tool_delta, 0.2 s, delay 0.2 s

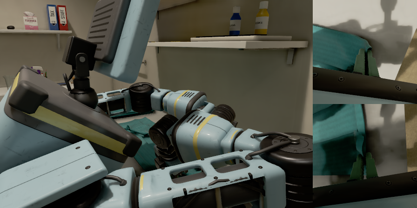R 53 421 611, 14 93 34, 50 23 -83, 7. L 222 422 704, 11 94 33, 49 23 -84, 4. Base. Camera 1236, 0 27 96, 100 0 0

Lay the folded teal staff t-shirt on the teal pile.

R508479472497505499498 L508478470497504499496 B500500500
